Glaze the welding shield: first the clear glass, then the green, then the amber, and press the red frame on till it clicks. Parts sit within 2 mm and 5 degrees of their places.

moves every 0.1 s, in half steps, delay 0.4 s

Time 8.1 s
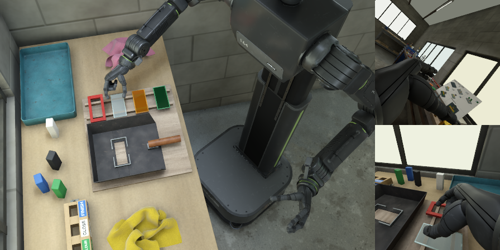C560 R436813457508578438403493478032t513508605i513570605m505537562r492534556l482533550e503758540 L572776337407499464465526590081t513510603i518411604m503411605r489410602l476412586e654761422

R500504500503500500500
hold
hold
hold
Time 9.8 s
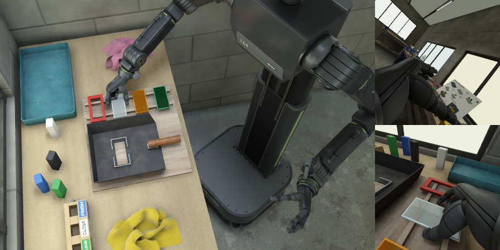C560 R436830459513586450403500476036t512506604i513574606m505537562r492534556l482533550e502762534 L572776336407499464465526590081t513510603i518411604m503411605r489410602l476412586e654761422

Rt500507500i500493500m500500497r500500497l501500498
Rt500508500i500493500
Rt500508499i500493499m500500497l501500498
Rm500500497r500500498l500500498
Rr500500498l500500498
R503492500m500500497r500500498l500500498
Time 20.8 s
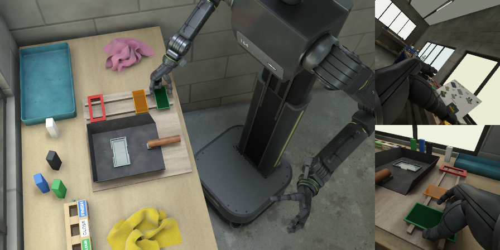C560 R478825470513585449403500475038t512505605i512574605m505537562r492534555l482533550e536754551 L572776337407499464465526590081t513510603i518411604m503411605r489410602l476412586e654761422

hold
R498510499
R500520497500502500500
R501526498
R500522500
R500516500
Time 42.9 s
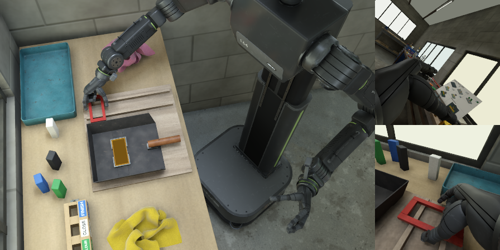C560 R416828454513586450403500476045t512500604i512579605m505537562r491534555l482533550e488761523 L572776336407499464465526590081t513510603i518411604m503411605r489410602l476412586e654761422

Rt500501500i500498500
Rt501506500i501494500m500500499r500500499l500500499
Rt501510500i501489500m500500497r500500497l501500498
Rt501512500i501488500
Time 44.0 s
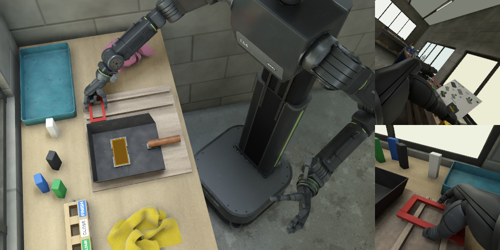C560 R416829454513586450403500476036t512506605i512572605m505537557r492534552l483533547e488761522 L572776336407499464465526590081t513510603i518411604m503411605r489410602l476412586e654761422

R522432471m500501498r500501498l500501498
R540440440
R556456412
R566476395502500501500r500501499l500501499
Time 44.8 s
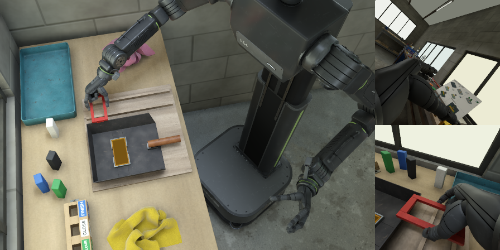C560 R423816444513586451403500476036t513506604i513572605m505538553r492534549l482534544e492764522 L572776337407499464465526590081t513510603i518411604m503411605r489410602l476412586e654761422

R561524406502500501500
R545544434
R526554462
R512550484
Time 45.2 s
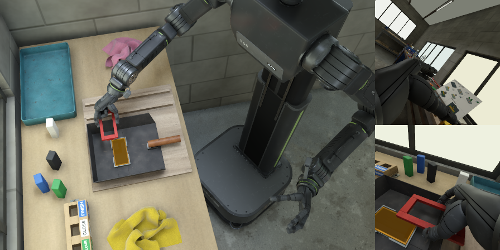C560 R435816424512587452403500476036t513506604i513572605m505538553r492535548l482535543e498773509 L572777336407499464465526590081t513510603i518411604m503411605r489410602l476412586e654761422

R504534498
R502518501500500500500
hold
hold
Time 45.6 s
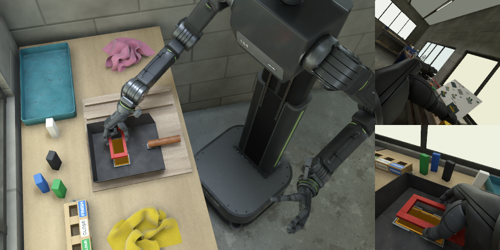C560 R442823413512587453403500476036t513506604i513572605m505538553r492536547l482535543e503777500 L572777336407499464465526590081t513510603i518411604m503411605r489410602l476412586e654761422

R500498503
hold
R502498501503500500500
R503496492504500501500
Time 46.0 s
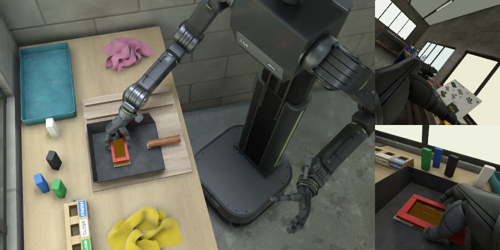C560 R442826412512587453403500476036t513506604i513572605m505538553r492536547l482535543e503777499 L572777336407499464465526590081t513510603i518411604m503411605r489410602l476412586e654761422

R506494485509500502500
R507496480
R509500482
R505504486
R504506495
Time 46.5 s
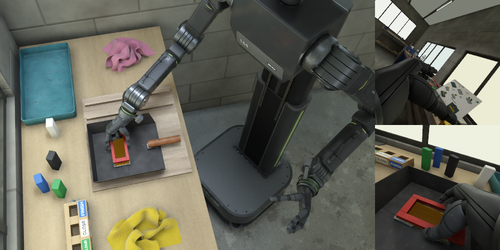C560 R442826411511588455403500476036t513506604i513572605m505538553r492536547l482535543e503777498 L572777336407499464465526590081t513510603i518411604m503411605r489410602l476412586e654761422

R501508498
R502506501
R500504503
R501504506498500499500
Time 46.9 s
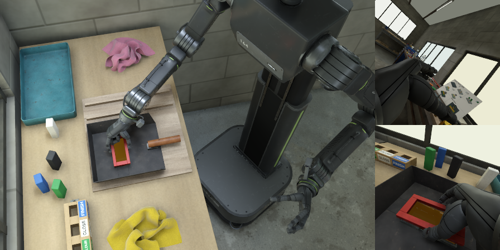C560 R443827409511589456403500476036t513506604i513572605m505538553r492536547l482535543e503778495 L572777336407499464465526590081t513510603i518411604m503411605r489410602l476412586e654761422

R500506507492500497500
R501508506488500496500
R499506504490500497500
R500504503493500500500
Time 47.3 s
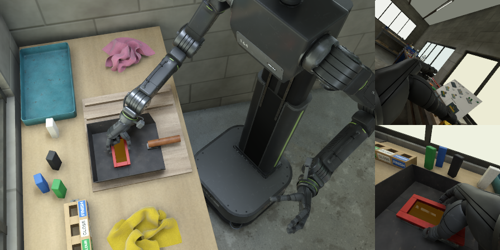C560 R443828409511589456403500476036t513506604i513572605m505538553r492536547l482535543e503778495 L572777336407499464465526590081t513510603i518411604m503411605r489410602l476412586e654761422

Re495498506
hold
hold
hold
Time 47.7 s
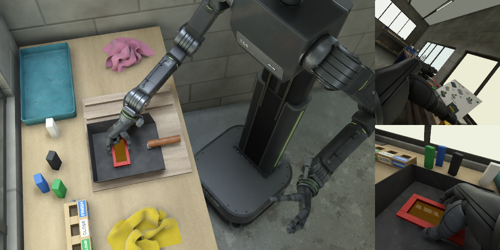C560 R443829409513586451403501476036t513506604i513572605m505538553r492536547l482535543e503778497 L572777336407499464465526590081t513510603i518411604m503411605r489410602l476412586e654761422

hold
Rt501507500i500494500
Rt500501500i500499500
Rt500499500i500501500
Rt500498500i500501500
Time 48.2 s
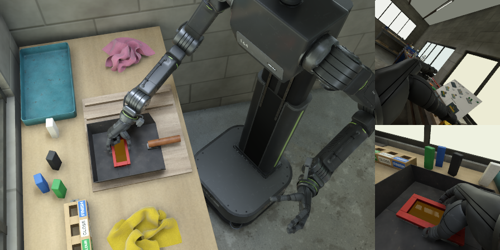C560 R443829409513586451403500476038t513505604i513573605m505538553r492536547l482535543e503777497 L572777336407499464465526590081t513510603i518411604m503411605r489410602l476412586e654761422

Rt500498500i500502500
Rt500497500i500503500
Rt500497500i500504500
Rm500499503r500500501l500500502
Ri500501500m500499506r500498505l500499503
Rm500499506r500499504l500498505
R503494500503500500500m500500505
R503488500506500502500m500500504r500498503l500500503
R502482497516500505500r500498503l501500501
R502478497527500508500l501500501
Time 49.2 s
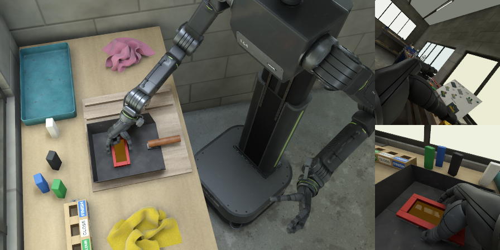C560 R443829409513586451403500476044t513500604i513578605m505536557r492535550l482534545e503777497 L572777336407499464465526590081t513510603i518411604m503411605r489410602l476412586e654761422

R504478495536500509500l500500501
R504484495537500510500r500501501l500500501
R502490494537500510500t500506500i500494500r500501501l500500501
R501494496537500510500t500511500i500488500
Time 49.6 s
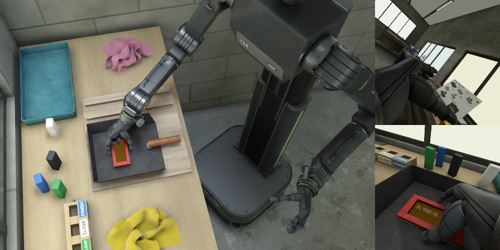C560 R443827409511589456403500476044t513500604i513578605m505536562r492533554l482533549e503777496 L572777336407499464465526590081t513510603i518411604m503411605r489410602l476412586e654761422

R501494496534500508500t500512500i500487500
R502498497530500507500t500510500i500495500
R501498498521500506500t500502500i500496500
R502500501513500502500t500502500
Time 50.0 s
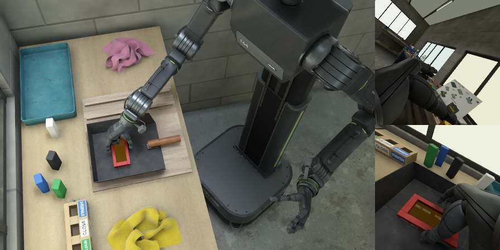C560 R443825409506597476403500476040t513503604i513575605m505536562r492533555l482533550e502777489 L572777336407499464465526590081t513510603i518411604m503411605r489410602l476412586e654761422

R502500501t500498500i500499500
R502502501t500510498i501489498m500500499l500500499
R502506501t500501500i500499500m500500501l501500500
R500508503t500509499i500491499m500500499
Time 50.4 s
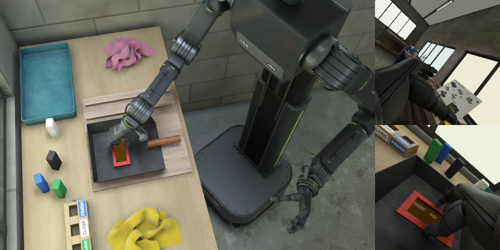C560 R443825408502600492403500476025t513513605i513565605m505536562r492534555l482533550e500776485 L572777336407499464465526590081t513510603i518411604m503411605r489410602l476412586e654761422

R500512503t499497501i499505501m500500501l500500501
R500514503
R502520504i500506501
R502524504t500495501i500507501
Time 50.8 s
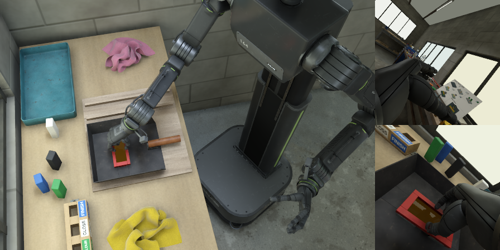C560 R443826408502600494403501476018t513517604i513560605m505536562r492534555l482533550e501776484 L572777336407499464465526590081t513510603i518411604m503411605r489410602l476412586e654761422

R500526503t500494501i500508501
R500526503t499493501i499508501
Rt499491501i499509501
Rt499490501
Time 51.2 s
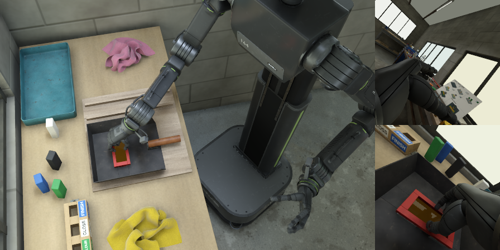C560 R443826408501600493403500476015t513520604i513559605m505536562r492534555l482533550e501776484 L573776336407499464465526590081t513510603i518411604m503411605r489410602l476412586e654761422

Rt499489501i499510501
Rt499488501i499511501
Rt499486501i499512501
R500514503t499483500i499516500
R500504503t499484501i499515501
R499498502t499479500i499520500
R498492503498500499500t500492500
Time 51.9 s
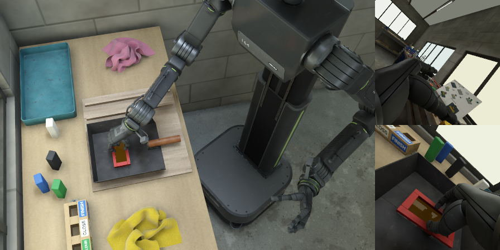C560 R444826408501600493403499476015t513520604i513560605m505536563r492534555l482533550e501776484 L573776337407499464465526590081t513510603i518411604m503411605r489410602l476412586e654761422

R498492503490500497500i500516498
R500492507481500496500t501498500i501504499
R500496507472500494500t501498500i501499500
R500498507469500492500i500495501
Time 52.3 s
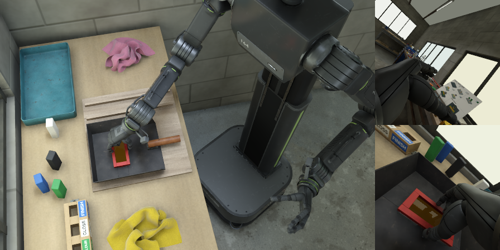C560 R444826408502600493403500476043t512501604i512578605m505536563r492534555l482533550e501777484 L572777336407499464465526590081t513510603i518411604m503411605r489410602l476412586e654761422

R500500507466500492500
R500502507466502492500
R500504507468502493500
R500506507470500493500
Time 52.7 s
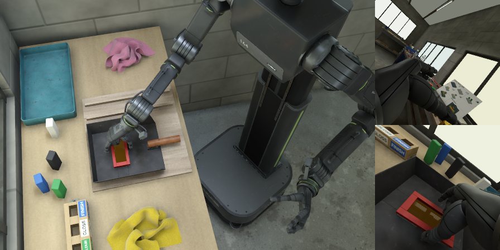C560 R443825409505598480403500476046t513500604i513581605m505536563r492534555l482533550e502777489 L572777336407499464465526590081t513510603i518411604m503411605r489410602l476412586e654761422

R500512507476500495500
R501518506482500497500t499501500i500499500
R500520503490500497500t500506501i501494501m500500499l500500499
R500516500t499502500i500499500m500501500l501500500
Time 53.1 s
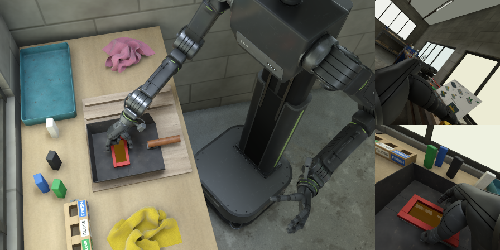C560 R443826409509592462403500476045t513500604i512579605m505536563r492534555l482533550e504778494 L572777336407499464465526590081t513510603i518411604m503411605r489410602l476412586e654761422

R500510500t500501500m500501500
Rm500500501
hold
Rt500502500i500497500
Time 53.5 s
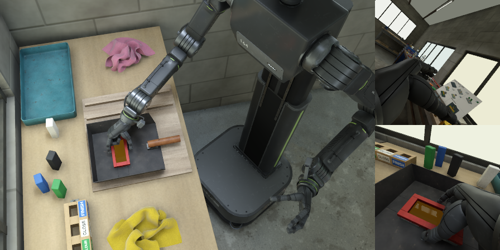C560 R443829409511588455403500476040t513503605i513576606m505537562r492534555l482533550e504778495 L572777336407499464465526590081t513510603i518411604m503411605r489410602l476412586e654761422

Rt500505500i500495500m500500499
Ri500495500
Rt500504500i501500500
Ri500496500
Rt500506500i500491500m500500498r500500498l500500498
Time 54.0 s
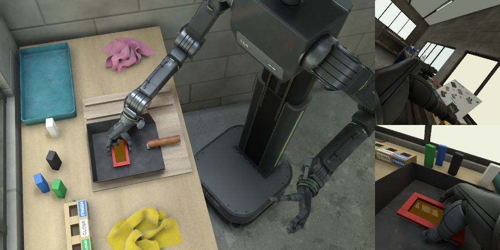C560 R443829409511588455403500476040t513504604i512575605m505537563r492534555l483533550e504778495 L572777336407499464465526590081t513510603i518411604m503411605r489410602l476412586e654761422

Rt501510500i501486500m500500497
R502498501t501510500i501487500r500500497l500500498
R502496501t501512499i501486499m500500497l500500498
R502494501r500500498
R502494501m500500497r500500498l500500498
Ri501487500r500500498
hold
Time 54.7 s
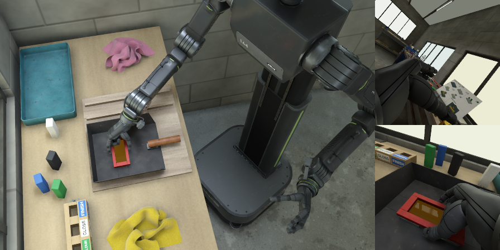C560 R443829409511588455403500476035t513507605i513573605m505537559r492534552l482533548e504778495 L572777336407499464465526590081t513510603i518411604m503411605r489410602l476412586e654761422

Rm500500498r500500498l500501498
hold
hold
R502498501t501510500i501491500m500500499l500500499
R502500501t500503500i500497500l500499500
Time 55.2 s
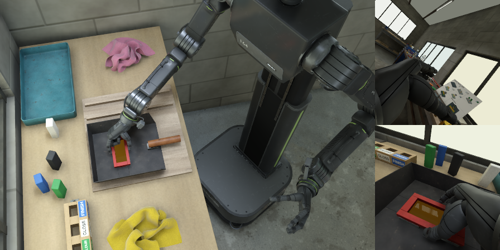C560 R443829409511589455403500476035t512506604i512573605m505537555r492533550l482534545e504778495 L572777336407499464465526590081t513510603i518411604m503411605r489410602l476412586e654761422

Rt500499500i500501500m500500501r500500501l500500501
Rt500499500i500501500l500500501
Rt500498500i500502500
Rt500498500i500502500
Rt500496500i500504500
Rt500496500i500503500m500500502r500500501l500500501
Rt501497500m500500504r500500502l501499502
R502496501m500500505l501498502e495498504
R502482501i501500500m500500504r500500502l501499502e492496507
R502460504t500497500i500503500m500500503
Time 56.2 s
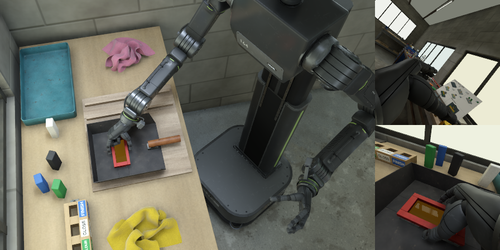C560 R443829409511588455403500476043t512501604i512578605m505537556r492533550l482534545e504778495 L572777336407499464465526590081t513510603i518411604m503411605r489410602l476412586e654761422

R503432512494500498500t500493500i501507500r500500502l500500501
R508408526485500496500l500500501
R517398550475500494500m500500501r499500502l500500501
R526404572469500492500i500501500l500500501
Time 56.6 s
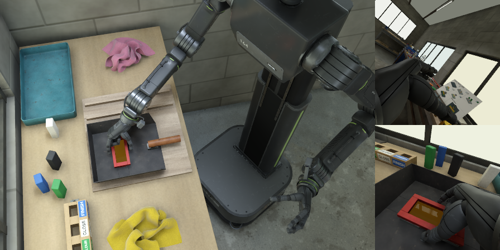C560 R443827409511588455403500476046t513499604i512579605m505537561r492533552l483532548e503777496 L572777336407499464465526590081t513510603i518411604m503411605r489410602l476412586e654761422

R532420587466500492500l500500501
R533436590466500492500r500501501
R526454575468498493500
R520468553472498494500l500500501
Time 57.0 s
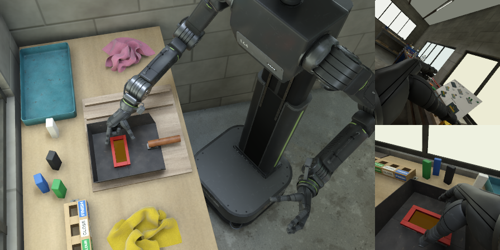C560 R446811415513582445403500477055t513493604i513585605m505537562r492533554l482532549e504776508 L572777336407499464465526590081t513510603i518411604m503411605r489410602l476412586e654761422

R511482528
R505492514491500496500
R500498503497500498500
hold
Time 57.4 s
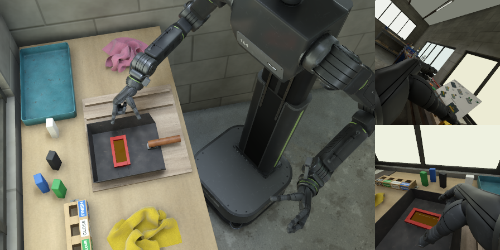C560 R451801428517570431403500476055t513493604i513586605m505537562r492534555l482532550e509771526 L572776337407499464465526590081t513510603i518411604m503411605r489410602l476412586e654761422

R500500500
hold
hold
hold
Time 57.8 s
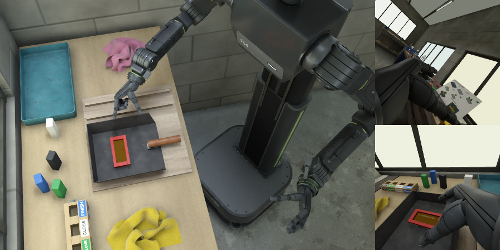C560 R451800429518567428403500476055t513493604i513586605m505537562r492534555l482532550e509770528 L572777336407499464465526590081t513510603i518411604m503411605r489410602l476412586e654761422

R500500503
hold
hold
R500500500
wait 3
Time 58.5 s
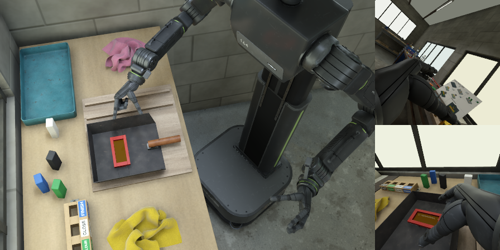C560 R451800430518567428403500476055t513493604i513586605m505537562r492534555l482532550e509769528 L572777336407499464465526590081t513510603i518411604m503411605r489410602l476412586e654761422

hold
hold
hold
hold
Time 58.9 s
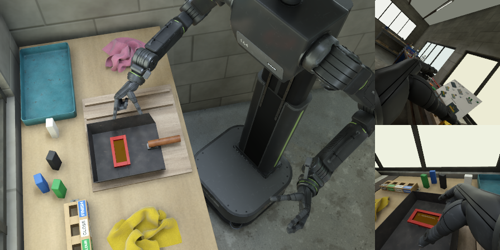C560 R451800429518567428403500476055t513493604i513586605m505537562r492534555l482532550e509770528 L572777336407499464465526590081t513510603i518411604m503411605r489410602l476412586e654761422

hold
hold
hold
hold
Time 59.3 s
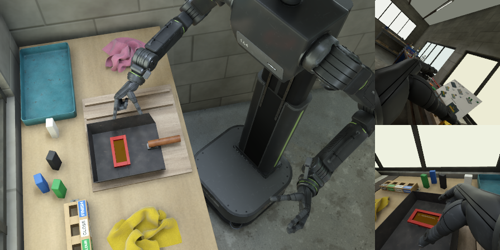C560 R451800429518567428403500476055t513493604i513586605m505537562r492534555l482532550e509770528 L572777336407499464465526590081t513510603i518411604m503411605r489410602l476412586e654761422

done
